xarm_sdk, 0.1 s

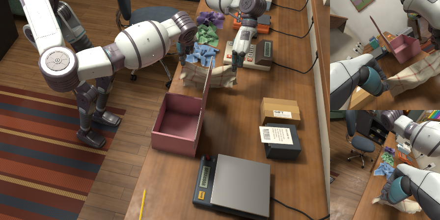R 647 -53 904, 0 -8 -100, -1 100 -8, 0, tips 21 47 154, 27 63 155, 9 56 79. L 861 -8 907, 2 -7 -100, -19 98 -7, 0, tips 22 -48 152, 25 -67 154, 9 -55 79. Base. Camera 1004 -1024 1743, -28 60 -75, 91 42 0
right.set_servo_cartesian([646.9, -53.3, 904.0, -175.6, -0.3, -179.3])
right.set_gripper_position(0)
right.move_thumb(21.3, 47.4, 154.0)
right.move_index(26.5, 63.2, 154.9)
right.move_middle(8.5, 55.7, 78.9)
left.set_servo_cartesian([861.3, -7.7, 906.8, -176.1, 0.1, -168.8])
left.set_gripper_position(0)
left.move_thumb(22.2, -47.7, 152.3)
left.move_index(24.8, -67.3, 153.8)
left.move_middle(8.8, -55.4, 79.1)
base.move(0.0, 0.0, 0.0)

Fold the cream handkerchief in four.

right.set_servo_cartesian([643.3, -37.3, 891.1, -172.3, -0.4, -178.8])
right.move_thumb(23.4, 72.8, 144.2)
right.move_index(29.2, 40.2, 144.7)
right.move_middle(8.5, 55.7, 78.7)
left.set_servo_cartesian([859.7, 9.3, 894.9, -172.9, -0.1, -168.8])
left.move_thumb(23.6, -64.5, 145.8)
left.move_index(27.9, -50.2, 146.7)
left.move_middle(8.8, -55.4, 79.0)
base.move(0.0, -0.1, 0.0)
